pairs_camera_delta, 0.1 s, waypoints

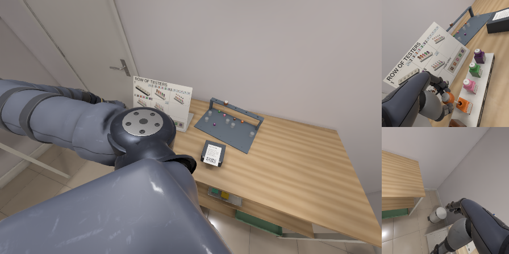R 469 378 -52, 0 63 77, 89 -36 29, 96, tips 15 -12 123, 21 106 124, 4 106 125, -13 107 122, -28 104 102. L -376 -48 736, 2 62 78, -76 52 -39, 21, tips 15 -29 124, 23 -65 125, 6 -64 125, -10 -43 56, -22 -42 51. Base. Head 63 51. Camera 724, 0 -63 -77

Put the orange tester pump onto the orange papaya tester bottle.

R: position x=+0 y=+0 z=+0 | L: position x=+0 y=+33 z=+41 rotation rx=+0.1 ry=-0.1 rz=+0.6 grip=-15 thumb thumb_x=+2 thumb_y=-21 thumb_z=-7 index index_x=-2 index_y=+12 index_z=-3 middle middle_x=+0 middle_y=+8 middle_z=-3 ring ring_x=+0 ring_y=+1 ring_z=+0 little little_x=+0 little_y=+0 little_z=+0 | base forward=+0 left=+0 turn_left=+0.0 | head pan=-0.1 tilt=+0.0
